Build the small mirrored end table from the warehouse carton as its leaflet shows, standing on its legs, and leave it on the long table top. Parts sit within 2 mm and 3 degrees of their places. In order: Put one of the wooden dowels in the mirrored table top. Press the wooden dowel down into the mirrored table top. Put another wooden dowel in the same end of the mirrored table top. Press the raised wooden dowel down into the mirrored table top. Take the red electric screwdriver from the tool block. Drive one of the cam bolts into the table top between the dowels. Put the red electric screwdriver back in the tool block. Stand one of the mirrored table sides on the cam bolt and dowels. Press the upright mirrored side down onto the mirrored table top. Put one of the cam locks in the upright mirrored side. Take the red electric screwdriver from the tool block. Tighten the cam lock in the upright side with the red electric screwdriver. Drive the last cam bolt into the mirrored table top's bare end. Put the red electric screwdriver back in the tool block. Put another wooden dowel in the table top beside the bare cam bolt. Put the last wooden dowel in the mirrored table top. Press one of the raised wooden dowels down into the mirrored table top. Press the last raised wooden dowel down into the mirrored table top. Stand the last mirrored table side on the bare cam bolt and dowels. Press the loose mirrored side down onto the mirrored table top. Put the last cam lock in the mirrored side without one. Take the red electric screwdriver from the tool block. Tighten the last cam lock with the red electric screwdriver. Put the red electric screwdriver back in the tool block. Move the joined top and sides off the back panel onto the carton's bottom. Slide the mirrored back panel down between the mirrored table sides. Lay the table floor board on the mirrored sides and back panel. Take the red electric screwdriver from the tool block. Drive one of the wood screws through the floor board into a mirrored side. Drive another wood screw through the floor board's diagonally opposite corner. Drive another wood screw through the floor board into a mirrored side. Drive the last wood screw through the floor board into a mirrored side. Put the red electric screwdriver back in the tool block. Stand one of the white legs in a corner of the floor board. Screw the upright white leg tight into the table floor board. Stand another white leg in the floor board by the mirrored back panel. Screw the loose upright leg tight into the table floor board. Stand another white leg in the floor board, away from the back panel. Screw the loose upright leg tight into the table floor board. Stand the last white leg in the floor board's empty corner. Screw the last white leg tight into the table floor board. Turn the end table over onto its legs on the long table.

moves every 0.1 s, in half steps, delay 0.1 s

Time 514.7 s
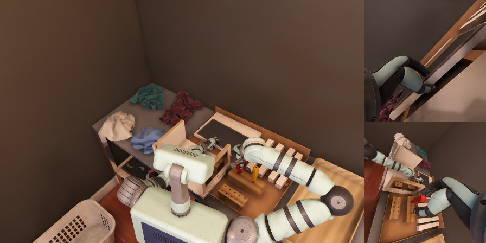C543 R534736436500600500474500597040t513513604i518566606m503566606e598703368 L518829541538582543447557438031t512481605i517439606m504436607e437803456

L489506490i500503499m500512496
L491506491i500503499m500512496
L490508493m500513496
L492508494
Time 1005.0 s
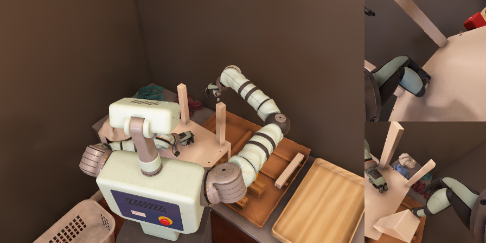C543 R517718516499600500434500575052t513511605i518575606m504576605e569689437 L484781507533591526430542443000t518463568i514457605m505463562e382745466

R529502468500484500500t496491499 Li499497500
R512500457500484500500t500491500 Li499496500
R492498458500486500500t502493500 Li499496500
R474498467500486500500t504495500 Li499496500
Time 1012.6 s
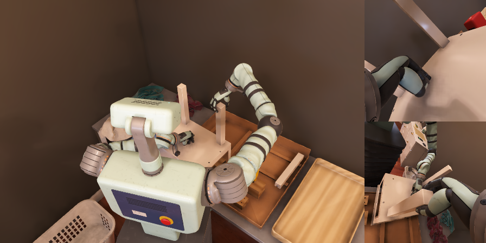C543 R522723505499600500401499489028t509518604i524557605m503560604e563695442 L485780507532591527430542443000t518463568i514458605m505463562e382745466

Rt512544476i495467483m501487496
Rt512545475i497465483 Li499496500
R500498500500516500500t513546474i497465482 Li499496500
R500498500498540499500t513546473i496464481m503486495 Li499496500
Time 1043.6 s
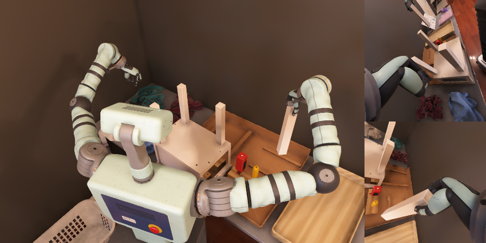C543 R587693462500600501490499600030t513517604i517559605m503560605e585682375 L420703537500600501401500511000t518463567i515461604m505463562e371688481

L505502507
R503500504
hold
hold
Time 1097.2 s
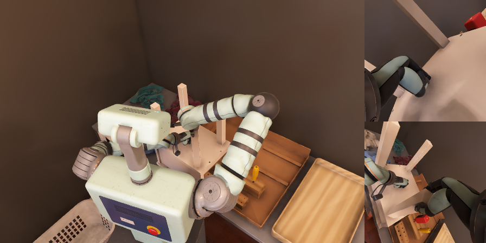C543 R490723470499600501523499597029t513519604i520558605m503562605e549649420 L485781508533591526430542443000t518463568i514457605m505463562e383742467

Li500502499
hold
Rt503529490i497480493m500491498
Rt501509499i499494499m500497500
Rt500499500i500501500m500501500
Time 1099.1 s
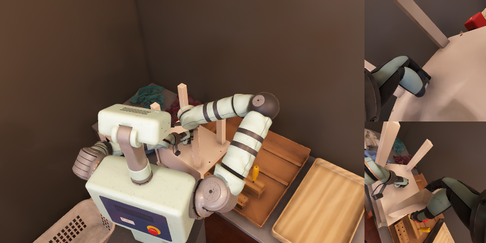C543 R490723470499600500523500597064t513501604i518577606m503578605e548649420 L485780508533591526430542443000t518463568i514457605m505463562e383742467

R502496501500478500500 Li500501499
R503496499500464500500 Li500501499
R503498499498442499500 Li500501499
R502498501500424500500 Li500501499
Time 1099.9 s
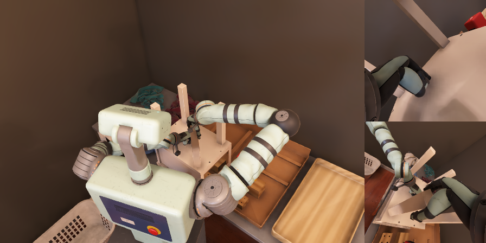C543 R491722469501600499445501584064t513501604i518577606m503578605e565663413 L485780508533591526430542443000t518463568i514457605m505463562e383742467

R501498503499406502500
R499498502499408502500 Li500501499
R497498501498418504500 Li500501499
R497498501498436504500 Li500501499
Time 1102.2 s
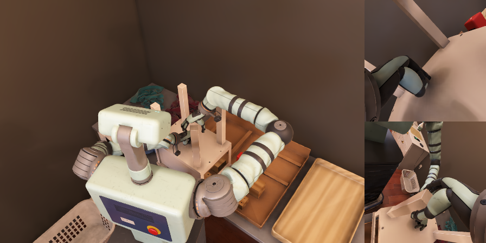C543 R491722470500600500400500499059t513505604i518576605m503575605e564681421 L485781508533591526430542443000t518463568i514457605m505463562e383742467

Rt499506500i500494500m500495500 Li500500499
Rt500505500i500495500m500495500 Li500500499
Rt500505500i500495500m500495500 Li500500499
Rt500504500i500495500m500495500 Li500500499
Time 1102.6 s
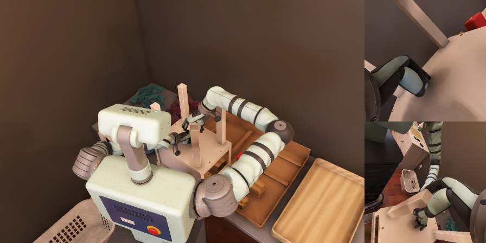C543 R491722470500600500400500499046t513511604i518569605m503569605e564681421 L485781508533591526430542443000t518463568i514457605m505463562e383742467

Rt500504500i500495500m500495500 Li500500499
Rt500503500i500495500m500495500 Li500500499
Rt500504500i500495500m500495500 Li500500499
Ri500495500m500495500 Li500500499
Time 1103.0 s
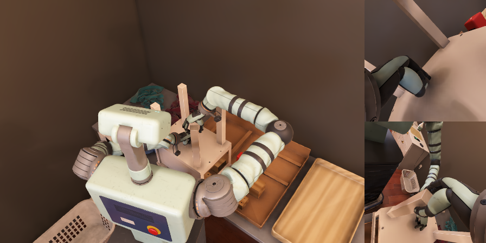C543 R491722470500600500400500499036t513515604i518563605m503563605e564681421 L485781508533591526430542443000t518463568i514457605m505463562e383742467

Rt500503500i500501500m500495500 Li500500499
Rt500503500i500501500m500501500 Li500501499
Rt501511498i500492499m500496499 Li500501499
Rt503531489i499477494m500488496
Rt506546474i499466485m501480492
Rt507548470i499465483m501480491
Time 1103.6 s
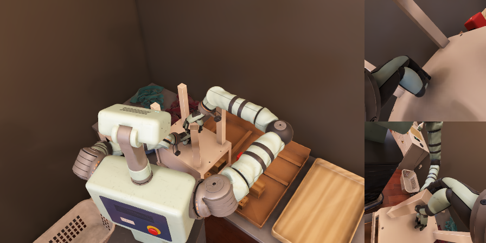C543 R491722470500600500400500499027t513520604i517560605m504560605e564681421 L485781508533591526430542443000t518463568i514457605m505463562e383742467

Rt507548469i499464482m501478491 Li500501499
R500498500
hold
Rm499478490
R500498500500516500500
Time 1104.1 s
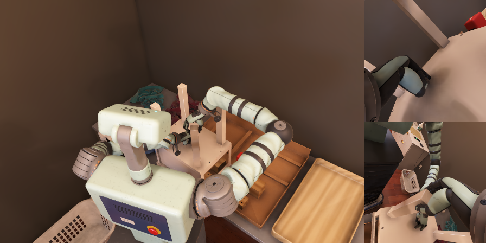C543 R491722470500600500400500499027t512520604i518560605m505560605e564681421 L485781508533591526430542443000t518463568i514457605m505463562e383742467

R500498500498542499500
R500498500498558499500
R500498500500564500500
R502498501502564501500
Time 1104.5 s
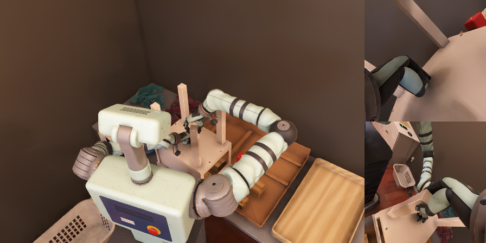C543 R491722469500600499403500525027t512520604i518560605m503560605e567677418 L485781508533591526430542443000t518463568i514457605m505463562e383742467

R502498501501562498500
R502498501501564498500 Li500501499
R502498501500564500500
R502498501500556500500
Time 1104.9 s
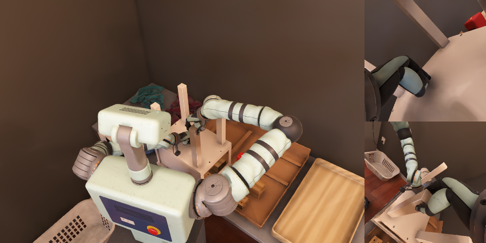C543 R490722470500600500426500568027t512521604i518560605m503560605e567667413 L485781508533591526430542443000t518463568i514457605m505463562e383742467

R502498501500542500500
R502498501501534498500
R502498501501532498500
R502498501500532500500
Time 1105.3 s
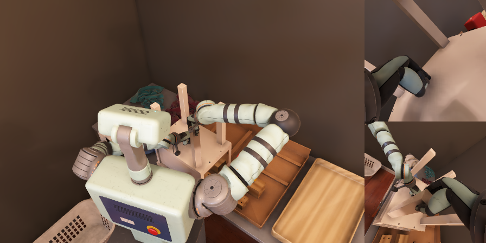C543 R490722470500600500454500589027t512521604i518560605m503560605e564661413 L485781508533591526430542443000t518463568i514457605m505463562e383742467

R502498501500532500500
R502498501500532500500
R502498501500532500500e473474509
R504498500498532499500
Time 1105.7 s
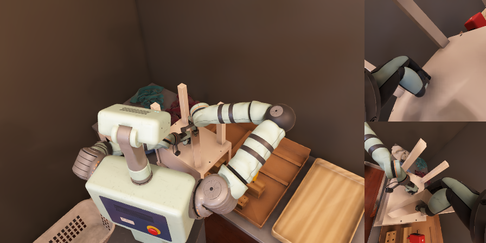C543 R490722470499600500479500598027t511520604i518560605m503560605e559655416 L485781508533591526430542443000t518463568i514457605m505463562e383743467

R503498499499532497500
R504498500501542498500t511548468 Li501502499
R504498500500556500500 Li501502499
R507498499498552499500 Li501502499
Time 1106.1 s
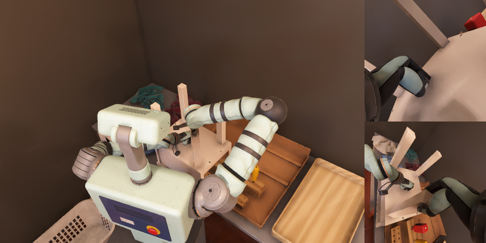C543 R490722470500600500503500600027t506521603i519558605m504562605e553651418 L485781507534591526430543443000t518463568i514457605m505463562e383743467

R507498499499536497500 Li500502498
R508498497500528500500t520548468i498468483m500475489 Li500502498
R511498496498526499500 Li500503498
R511498496498524499500t523548468m498474489 Li500503498
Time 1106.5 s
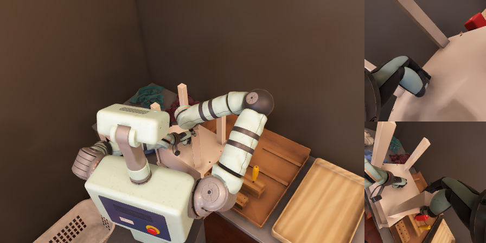C543 R489722470499600501531499595025t500521602i519556605m506562605e544645420 L485781508534590526430543443000t518463568i514456606m505463562e383743467

R508498497498524499500t524548467 Li500503498
R509498495496524498500 Li500503498
R505498498500494500500t526549466i498470484m499473488 L503498499500500500500i500503498
Li500503498
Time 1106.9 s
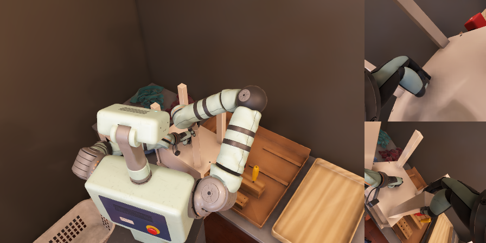C543 R489722470500600501545499589026t500521602i519555605m504563606e539643421 L485781508534590526430543443000t518463568i514457605m505463562e383743467

R507498495m502475489 L506500496i500501499
Li500499499
Li500499500
Li500498500
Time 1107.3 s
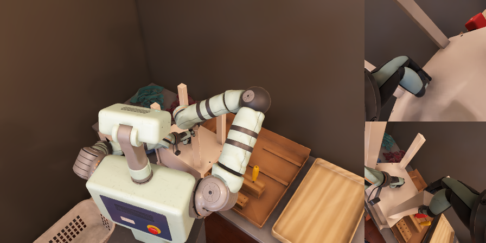C543 R490722470500600502538499592027t504520603i519556605m505562606e542644421 L485780508534590526430543443000t518463567i515461604m505463562e383743467

Li499498500
Ri498469483m498475488 Li499497500
Li499497500
Li499496500
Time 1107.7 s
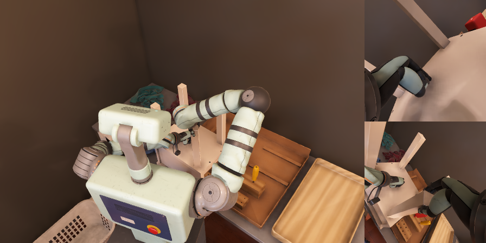C543 R490722471500600501538499592027t504519603i518556605m499562606e541644421 L485780508534590526430543443000t518463567i515460604m505463562e383743467

R502498496500500500500i499469484m504477491 Li499496500
Li499495500
Li499495501
R502498496 Li499494501
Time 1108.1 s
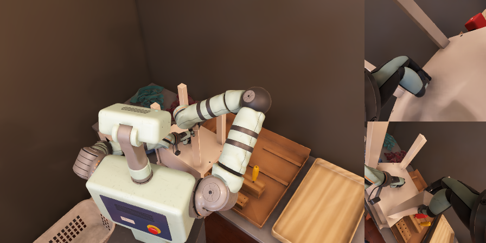C543 R490722470500600501536499593027t505519604i518556605m501562606e542644421 L485780508534590526430543443000t518463568i514460605m505463562e383743467

Rm503477490 Li499494501
Rt515533487i499481493m502486495 Li499494501
Rt502503500i500498500m500498500 Li499494501
Rt500499500i500501500m499501500 Li499494501
Rt500499500i500501500m499501500 Li499494501
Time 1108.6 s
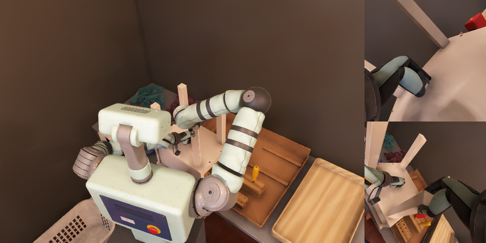C543 R490722470500600501537499593030t504518604i518557605m501563606e542644421 L485780508534590526430543443000t518463568i514459605m505463562e382743467

Rt501499500i500502500m499502500 Li499494501
Rt501498500i500502500m500502500 Li499494501
Rt504491500i499508500m501507499 Li499494501
Rt506488500i499514500m501512499 Li499494501
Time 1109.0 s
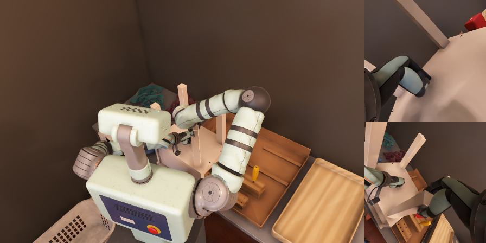C543 R490722470500600501538499593034t504516604i518560605m500565606e541644421 L485780508534590526430543443000t518463568i514458605m505463562e383743467

Rt506488500i500515500m502513499 Li499494501
Rt505493501i500509500m502507500 Li499494500
Rt503497501i500503500m502501500 Li499495500
Rm501497500 Li499495500
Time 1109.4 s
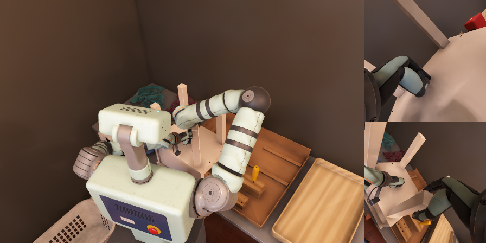C543 R490722470500600501538499592060t511504604i518575606m502578605e541644421 L485780508534590526430543443000t518463568i514457605m505463562e383743467

Rt501501500 Li499495500
Rm500498500 Li499495500
Li499495500
R504496497500496500500 Li499495500
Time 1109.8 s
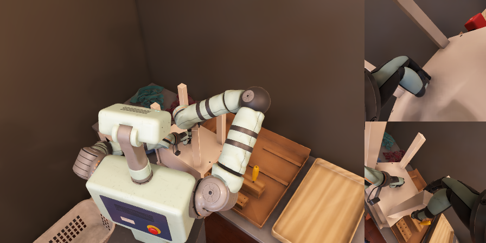C543 R490722470500600501538499592059t513504605i518575606m503575605e541644421 L485780508534590526430543443000t518463568i514457605m505463562e383743467

R504492496500490500500 Li499495500
R507490495499482502500 Li499495500
R507490495499480502500 Li499495500
Li499495500
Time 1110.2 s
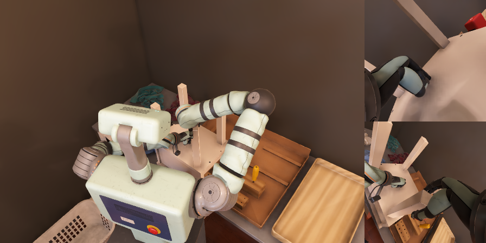C543 R491721470499600501529500596059t513504605i518575606m503575605e545645419 L485780508534590526430543443000t518463568i514457605m505463562e383743467

Li499495500
Li499495500
Li499495500
Li499496500
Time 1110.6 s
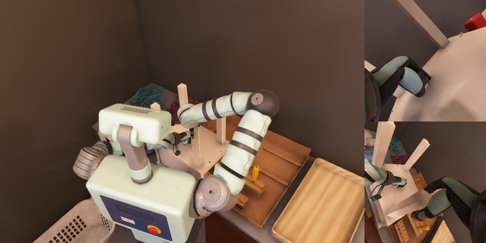C543 R491721470499600501527500596059t513504605i518575606m503575605e547646418 L485780508534590526430543443000t518463568i514457605m505463562e383743467

Li499496500
Li499496500
Li499496500
Li499496500
Li499496500
R500496496 Li499496500
Li499496500
Li499496500
